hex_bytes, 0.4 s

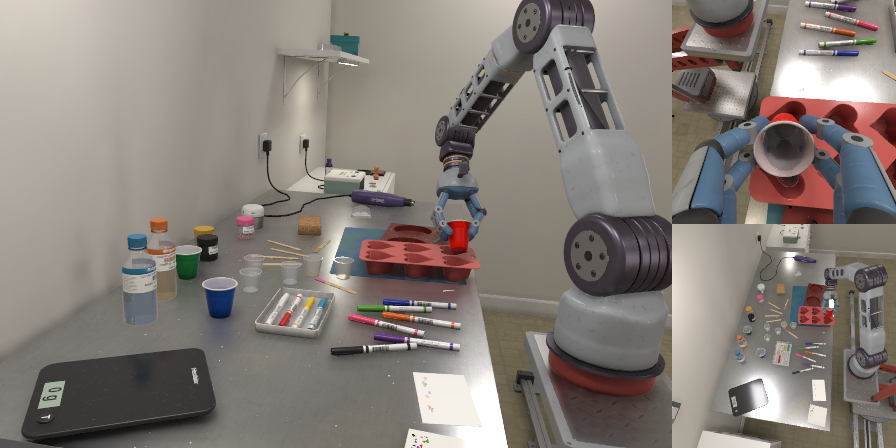R 290 327 1201, 0 82 -57, -100 0 1, 32, tips 19 -24 147, 18 25 147, -18 24 147, -18 -24 146. Base. Camera 423, 1 26 97, 100 -5 0

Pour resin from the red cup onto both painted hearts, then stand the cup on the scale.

7DF7FF80580DA267FBDBE800800800800800800800800800800800800800800800
